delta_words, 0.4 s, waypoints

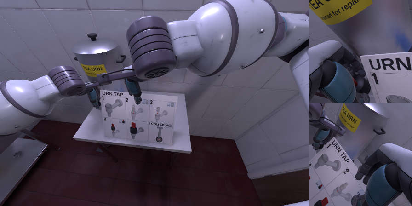R -79 294 313, -3 100 4, -40 -5 92, 36, tips 21 30 153, 33 86 154, 9 87 154. L -341 439 412, -1 100 -1, 47 -1 -88, 38, tips 21 -28 153, 34 -86 154, 8 -87 155. Base. Camera 628, 0 74 68, 100 0 0

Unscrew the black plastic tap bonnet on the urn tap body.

R near 1 tipaway 0 open 1t500500500i500500500m500500500 L left 2 up 1 near 1 cw 43 tipright 1 open 11t501504500i500494500m500493499 B500500500
